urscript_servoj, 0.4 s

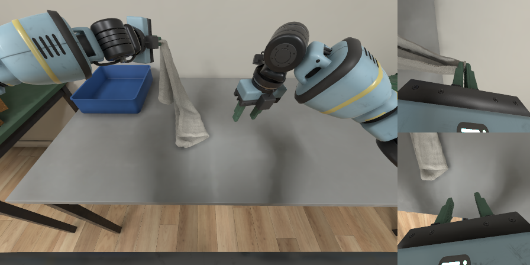R joints 103 33 -63 100 78 -101 48, 537 -141 199, 15 13 -98, 25 -96 -9, 50. L joints 127 33 -98 82 -143 37 -22, 770 142 329, 92 -25 -30, 29 -8 95, 5. Torso joints 412. Base. Head 0 49. Camera 189 0 516, 66 0 -75, 0 -100 0
servoj([1.8023, 0.5778, -1.0925, 1.7534, 1.3656, -1.7652, 0.8337]) # right
rq_move(140) # right
servoj([2.2090, 0.5678, -1.7169, 1.4365, -2.5028, 0.6446, -0.3824]) # left
rq_move(244) # left
set_torso([0.412])
set_base([0.000, 0.000, 0.0000])
set_head([-0.0007, 0.8476])

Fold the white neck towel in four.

servoj([2.2087, 0.5680, -1.7167, 1.4369, -2.5043, 0.6444, -0.3829]) # left
rq_move(255) # left
set_base([0.000, 0.000, 0.0001])
set_head([-0.0007, 0.8450])
